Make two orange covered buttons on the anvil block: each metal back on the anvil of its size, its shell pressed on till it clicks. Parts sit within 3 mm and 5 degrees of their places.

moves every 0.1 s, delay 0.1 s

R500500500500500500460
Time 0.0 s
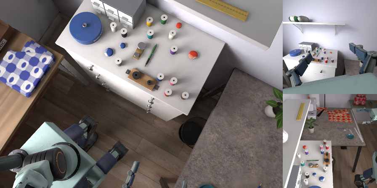C579 R510668227534507594591470470138e430606195

R500501503500500501460
R499502508499501501460
R498504519497502502460
R496506530496502504460
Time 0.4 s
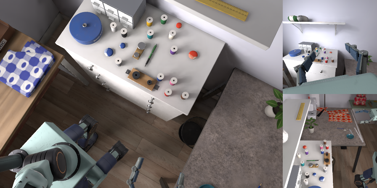C579 R510669229535509593591471469109e430606197

R496509539495503506460
R496511545494504507460
R495513548494504507500
R494514547494504507500
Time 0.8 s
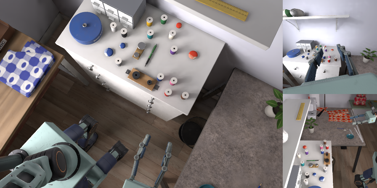C579 R508673247538519590591477467051e426601213

R494515547494504507500
R495516548494504507500
R495517546494504507500e480504548
R495518546494504508500
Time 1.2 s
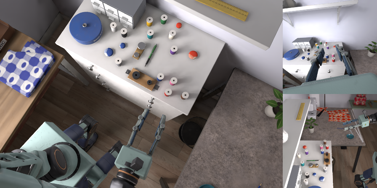C579 R506680268541531586591483463048e420600234

R496518546494504508500
R497517545493504507500
R496519545493504507500e477510531
R494521545494505507500e479510526
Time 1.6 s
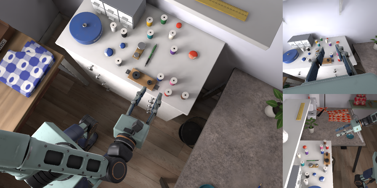C579 R504689288542545579590490458048e410603251

R494522544495505507500e481510520
R493522545495504507500e485509517
R495522545494504507500e490508515
R496522545494504507500e494507516
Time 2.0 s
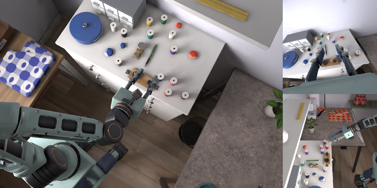C579 R501699307541556572588496453048e402608260

R496521541495504506500
R497518534495503505500
R497513526496502504500
R498508517498502503500
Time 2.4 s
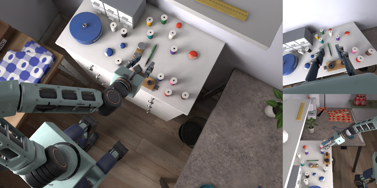C579 R499708324540565565586499448048e401611267

R499504508
hold
R500500501
hold
hold
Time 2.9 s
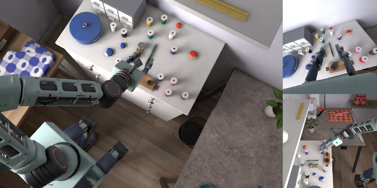C579 R499710327539567563585500447048e401613270

R500500501
R500502505
R499505511
R499510521
R497515530
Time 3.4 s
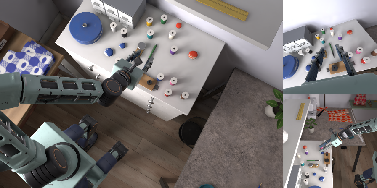C579 R499711329539567563585500447048e400614272

R496521537
R496525540
R497527536
R497528530
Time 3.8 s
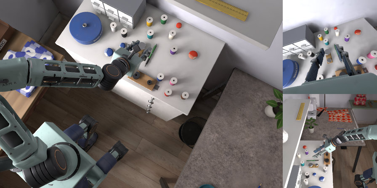C579 R497720345539567563585500447048e399623284

R498525521
R499521513
R499516506
R500509502
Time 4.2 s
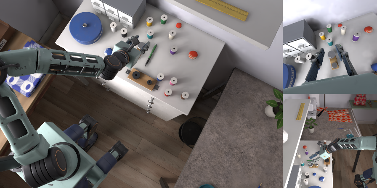C579 R497731355539567563585500447048e399634295

R500504500
hold
hold
hold
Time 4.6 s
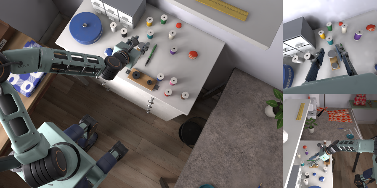C579 R496734355539567563585500447048e398636297

hold
R500504500
R500510500
R500515500
R500516500
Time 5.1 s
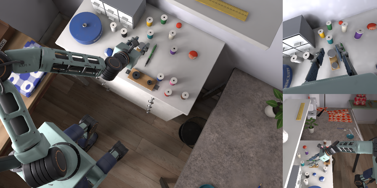C579 R496737355539567563585501447048e398638298

R500513500
R500509500
hold
hold
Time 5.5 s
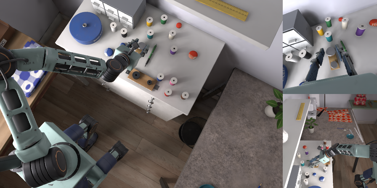C579 R496742355539567563585500447048e398643301

hold
R500500500500500500479
hold
hold
hold
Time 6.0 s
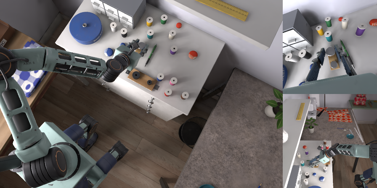C579 R496742355539567563585500447038e398643302

hold
hold
hold
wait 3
R500495500
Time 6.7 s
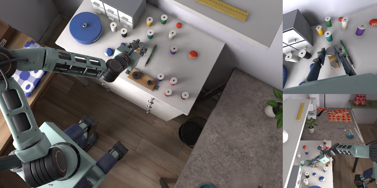C579 R496742355539567563585500447036e398643302

R500490499
R499484497500499500500
R499481493500498500500
R497482483500495500500
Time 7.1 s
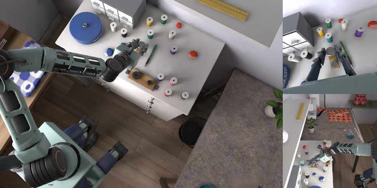C579 R496738354539566564585500447036e398640299

R495485472500492500500
R495490463500488500500
R495495459500485500500
R494497457500484501500
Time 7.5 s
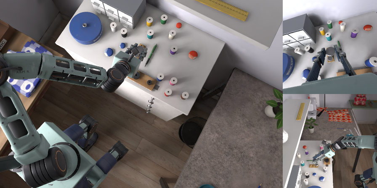C579 R494731343532566568591500457036e401632294

R493498459500484501500
R494500462500486501500
R495504467500489501500
R497510475500493500500
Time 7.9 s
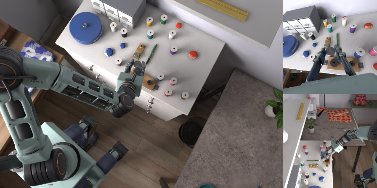C579 R492730326516566573598501479036e414629293

R498514486500497500500
R499512494
R500509498
hold
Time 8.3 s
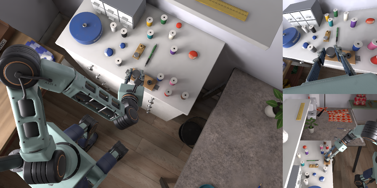C579 R491735318511566574599501485036e422631295

hold
hold
R500500500
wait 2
R500501500
R499503500
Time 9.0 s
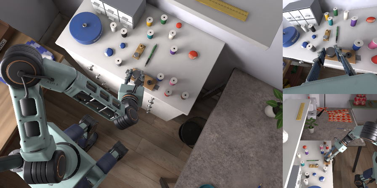C579 R491736318511566574599501485036e423632296

R499504500
R500505500
R500506500500499500500
R500506500
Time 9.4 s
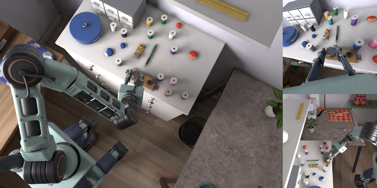C579 R491737318511566574599501485036e424633296

R500506500
R500504500
hold
hold
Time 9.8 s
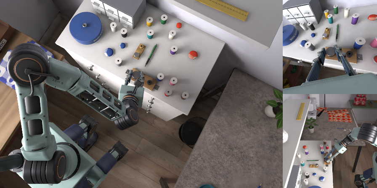C579 R491739318510566574599501486036e425635298

R500500500
hold
hold
hold
R500500500500500500512
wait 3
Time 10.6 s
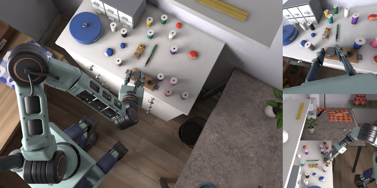C579 R491739318510566574599501486048e425635298

hold
R500495500
R500489500
R499483502500501500500
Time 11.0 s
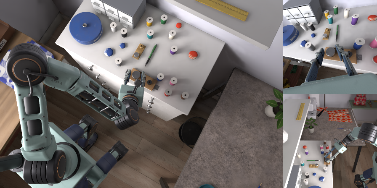C579 R491738318510566574599501486049e425634297

R499479506500502500500
R500481515500506500500
R500486524499511500486
R499492530499515500500
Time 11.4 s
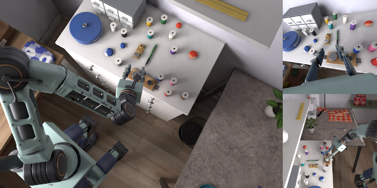C579 R491730323515566573598501479049e417628292

R500496532499517500500
R500500531499517500500
R499502530499516500500
R499507526500512500500
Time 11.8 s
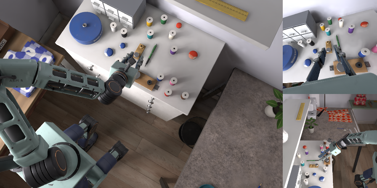C579 R490729337532568566590501456035e400628290

R500512520500508499500
R500513512
R499510504500501500500
R500506500
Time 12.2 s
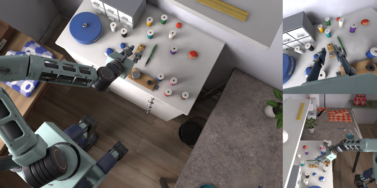C579 R490733344539568562585500447035e393633292

hold
hold
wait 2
R501504500
R501509501
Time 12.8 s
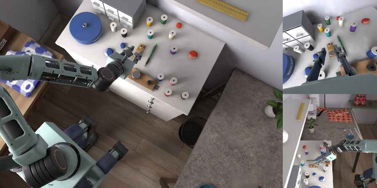C579 R490734344539568562585500447035e393634293

R500514501
R500515501
R500512500
R500508500
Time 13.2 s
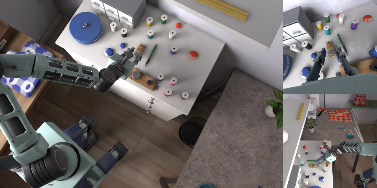C579 R490739344539568562585500447035e393639297

hold
hold
hold
R500500500500500500478
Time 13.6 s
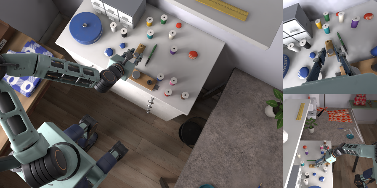C579 R490741344539568562585500447035e393641299

hold
hold
hold
hold
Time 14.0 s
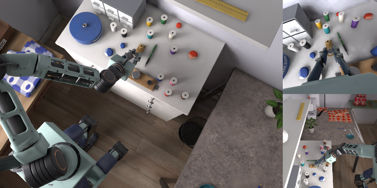C579 R490741344539568562585500447023e393641299

hold
hold
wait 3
R500494500
R500488499500501500500
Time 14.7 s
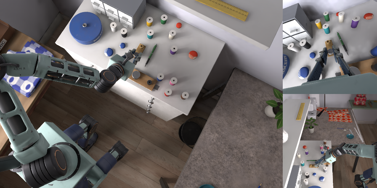C579 R490741344539568562585500447022e393641299

R502483495500502500500
R504480491500504500500
R507483484500508500500
R510488477500513500500
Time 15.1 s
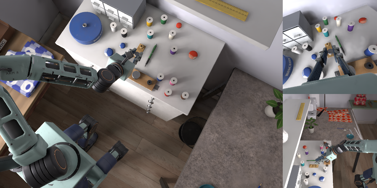C579 R492733341541568561582500443022e392634293

R511493473500516500500
R512495473500518500500
R511497475500518500500
R511498476500518500500
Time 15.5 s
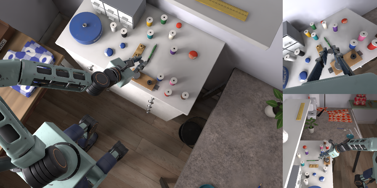C579 R496730330555568549566501425022e389630288

R511498474500518500500
R511499474500517500500
R511501475500516500500
R510503476500514500500
